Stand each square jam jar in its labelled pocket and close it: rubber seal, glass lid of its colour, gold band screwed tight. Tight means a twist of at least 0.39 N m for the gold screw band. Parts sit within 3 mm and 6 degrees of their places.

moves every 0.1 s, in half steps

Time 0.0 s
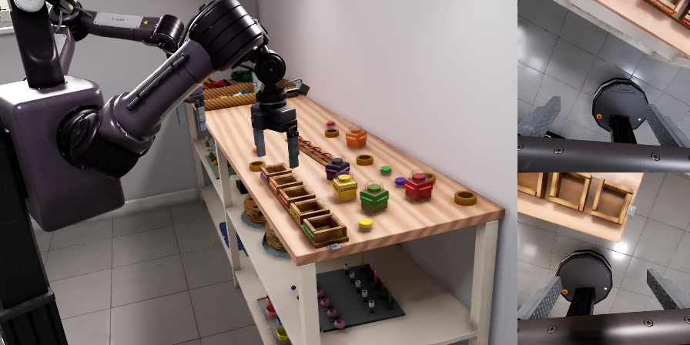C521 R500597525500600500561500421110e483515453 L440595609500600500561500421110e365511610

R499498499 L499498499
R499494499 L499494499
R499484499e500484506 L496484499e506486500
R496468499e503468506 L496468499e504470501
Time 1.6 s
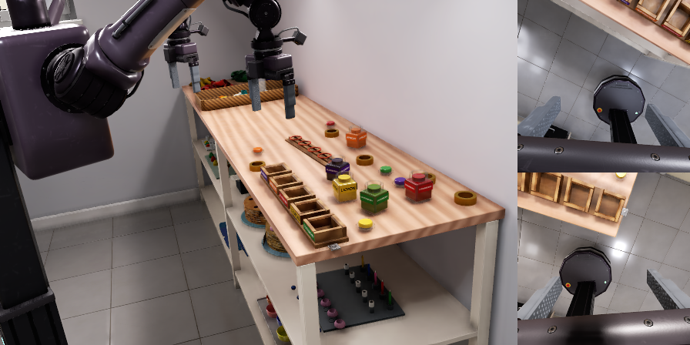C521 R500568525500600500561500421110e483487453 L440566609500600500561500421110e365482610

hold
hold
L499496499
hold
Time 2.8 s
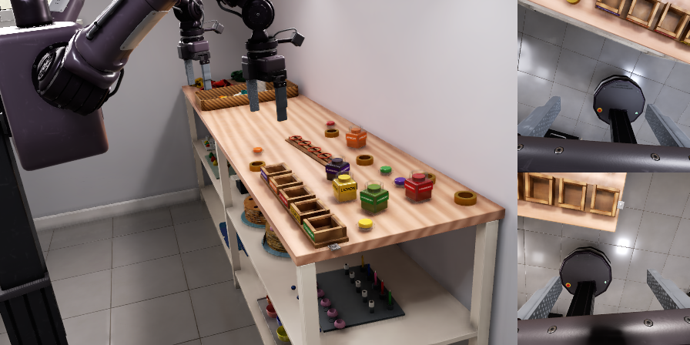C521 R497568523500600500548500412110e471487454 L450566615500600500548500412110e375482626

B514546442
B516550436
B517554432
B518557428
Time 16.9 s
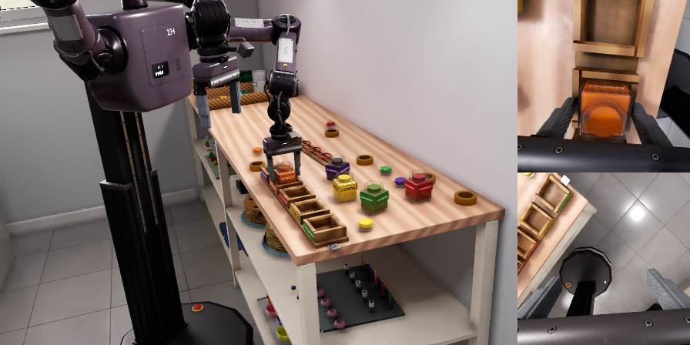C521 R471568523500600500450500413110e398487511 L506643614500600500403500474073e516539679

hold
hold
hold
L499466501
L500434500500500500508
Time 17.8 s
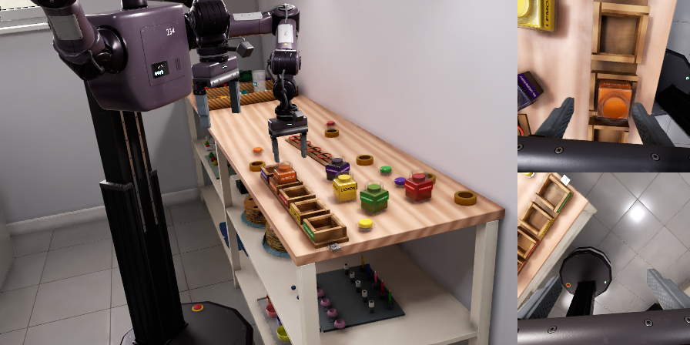C521 R471568523500600500450500413110e398487511 L513627610500600500403500476081e517531679

L593496448500504500500
L593502448500504500500e504496433
L590506451500504500500e502500426
L589504450499506499500e499504421
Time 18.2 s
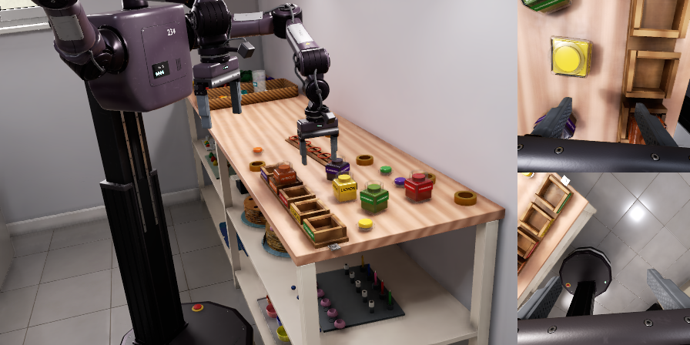C521 R472568523500600500450500413110e398487511 L534628599499600500402499478081e517531665

L580508455
L566510464500502497500
L538506481500502497500
L510502496
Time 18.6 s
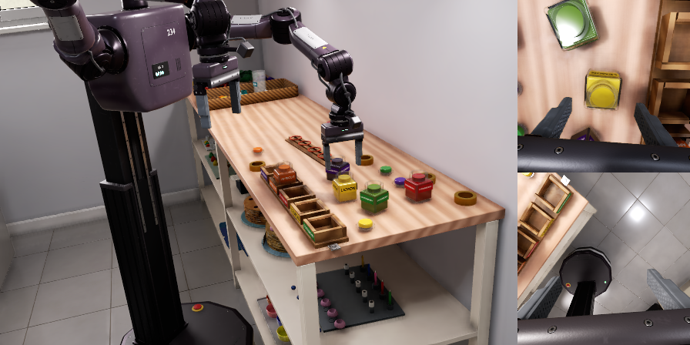C521 R472568522500600500450500413110e398487511 L548630590500600500402500481081e516533652

hold
hold
L499498504
hold
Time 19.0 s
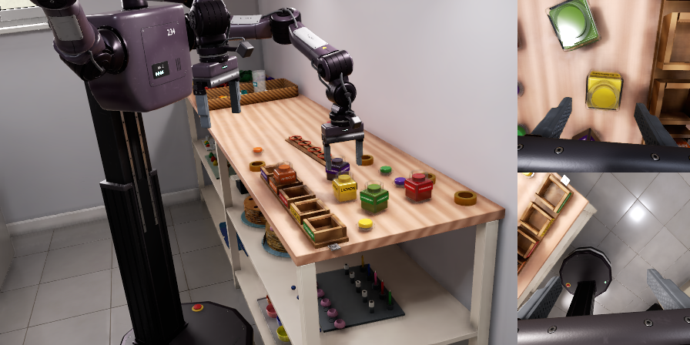C521 R471568523500600500450500413110e398487511 L548630591500600500402500481081e516533652

hold
L500500503
hold
hold
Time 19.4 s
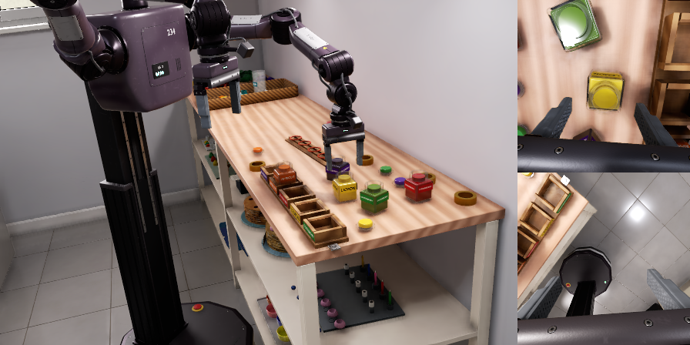C521 R472568523500600500450500413110e398487511 L549630591500600500402500481081e516533652

hold
L497526503
L496554501
L494566503500502500500
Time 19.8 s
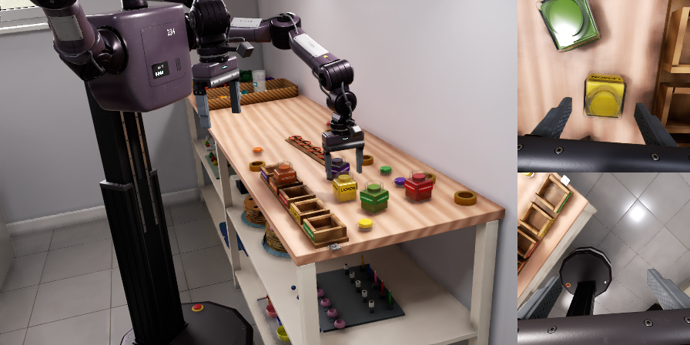C521 R471568523500600500450500413110e398487511 L548638591500600500402500481081e515536650

L497560503
L497544503
L499524504
L497508503
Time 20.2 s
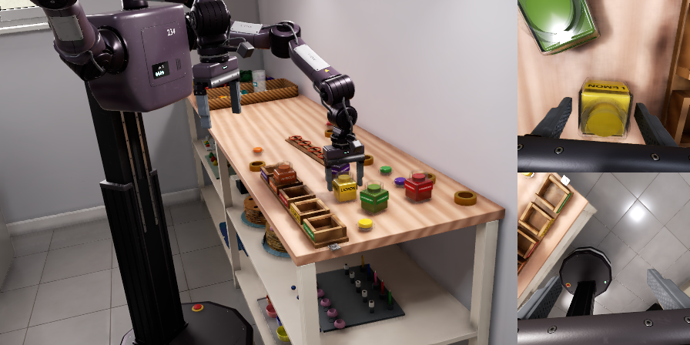C521 R472568523500600500450500413110e398487511 L548647591500600500402500482081e514542648

hold
hold
L499498501500500500460
L499498501500500500460
L497498503500500500460
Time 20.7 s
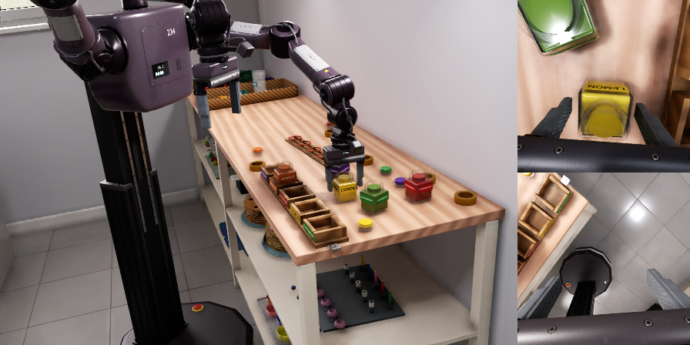C521 R472568523500600500450500413110e398487511 L548646591500600500402500482081e514542648

hold
hold
L497498503500500500460
L499498501500500500490
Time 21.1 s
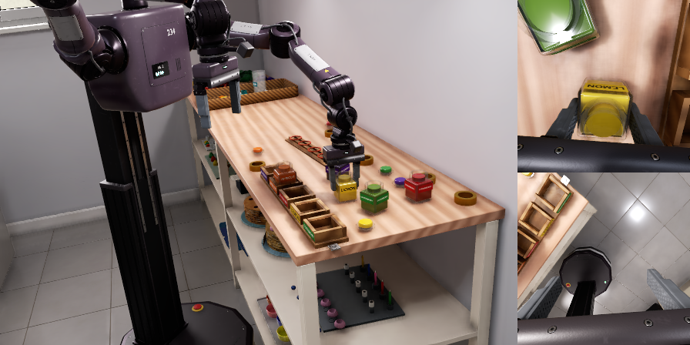C521 R471568523500600500450500413110e398487511 L548646591500600500402500482059e514542648

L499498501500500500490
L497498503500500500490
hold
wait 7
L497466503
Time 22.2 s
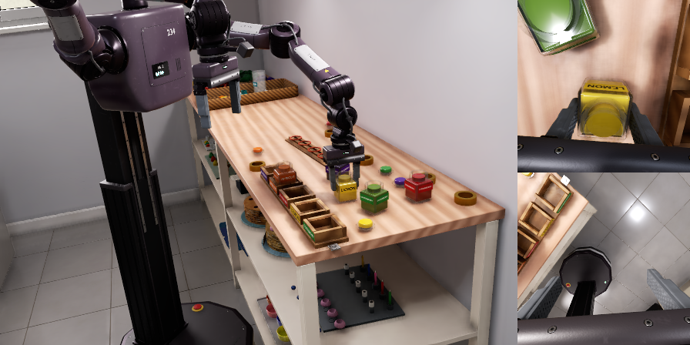C521 R472568523500600500450500413110e398487511 L548646591500600500402500482059e514542648

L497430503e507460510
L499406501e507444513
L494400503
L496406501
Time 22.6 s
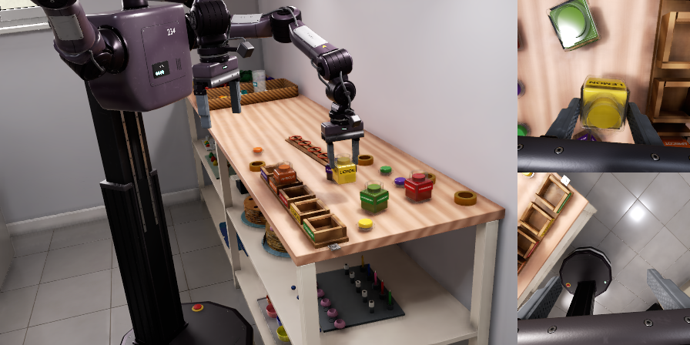C521 R471568523500600500450500413110e398487511 L548626591501600500402500482059e516532653

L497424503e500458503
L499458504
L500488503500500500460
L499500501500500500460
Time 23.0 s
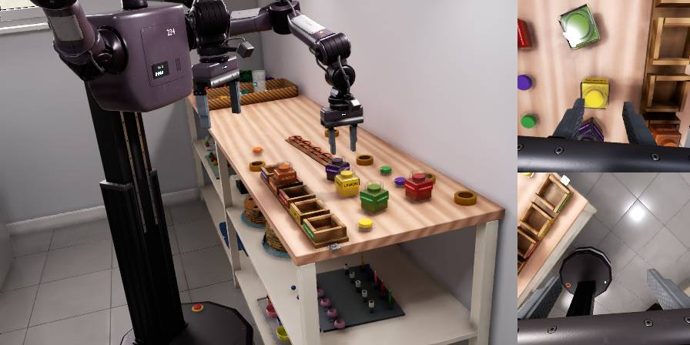C521 R471568523500600500450500413110e398487511 L548618591501600500402500482049e516525654

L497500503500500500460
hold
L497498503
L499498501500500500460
